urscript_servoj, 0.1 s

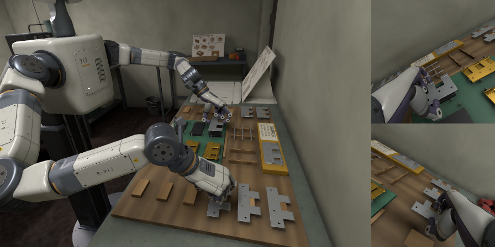R joints 40 50 -35 92 58 -63 26, 626 -298 885, -2 25 -97, 100 5 -1, 12, tips 18 28 106, 18 66 107, 6 43 74, -10 41 66, -22 39 60. L joints 73 37 -86 104 41 -60 78, 600 61 902, 5 -25 -97, -100 6 -7, 31, tips 16 -16 108, 16 -79 109, 6 -45 63, -10 -43 56, -22 -41 51. Torso joints 677. Base. Camera 669 -704 1296, -23 86 -45, 97 22 -6
servoj([0.7020, 0.8652, -0.6102, 1.5985, 1.0165, -1.1019, 0.4494]) # right
rq_move(223) # right
set_thumb([0.018, 0.028, 0.106]) # right
set_index([0.018, 0.066, 0.107]) # right
set_middle([0.006, 0.043, 0.074]) # right
set_ring([-0.010, 0.041, 0.066]) # right
set_little([-0.022, 0.039, 0.060]) # right
servoj([1.2820, 0.6510, -1.4971, 1.8109, 0.7178, -1.0407, 1.3565]) # left
rq_move(172) # left
set_thumb([0.016, -0.016, 0.108]) # left
set_index([0.016, -0.079, 0.109]) # left
set_middle([0.006, -0.045, 0.063]) # left
set_ring([-0.010, -0.043, 0.056]) # left
set_little([-0.022, -0.041, 0.051]) # left
set_torso([0.677])
set_base([0.000, 0.000, 0.0000])

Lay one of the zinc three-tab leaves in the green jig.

servoj([0.7012, 0.8660, -0.6101, 1.6011, 1.0144, -1.1020, 0.4520]) # right
rq_move(222) # right
set_middle([0.006, 0.044, 0.073]) # right
set_ring([-0.010, 0.041, 0.065]) # right
set_little([-0.021, 0.040, 0.060]) # right
servoj([1.2816, 0.6514, -1.4961, 1.8142, 0.7150, -1.0461, 1.3621]) # left
rq_move(213) # left
set_thumb([0.016, -0.022, 0.107]) # left
set_index([0.017, -0.072, 0.107]) # left
set_ring([-0.010, -0.044, 0.055]) # left
set_little([-0.021, -0.041, 0.051]) # left
set_base([0.000, 0.000, -0.0001])
